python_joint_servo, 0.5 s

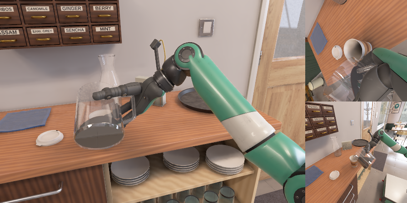R joints -18 13 113 39 -89 100, 575 365 1072, -7 99 -13, 51 -8 -86, 107, tips 22 -5 154, 30 123 155, 6 122 155. Camera 45 413 1305, 87 -32 -38, -35 -94 -2
arm.servo_j([-0.315, 0.223, 1.969, 0.683, -1.554, 1.742])
arm.gripper.move(0.107)
arm.move_thumb(0.022, -0.005, 0.154)
arm.move_index(0.030, 0.123, 0.155)
arm.move_middle(0.006, 0.122, 0.155)

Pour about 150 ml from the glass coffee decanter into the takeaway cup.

arm.servo_j([-0.289, 0.262, 1.901, 0.744, -1.619, 1.811])
arm.gripper.move(0.093)
arm.move_thumb(0.022, 0.023, 0.156)
arm.move_index(0.029, 0.104, 0.158)
arm.move_middle(0.006, 0.114, 0.155)
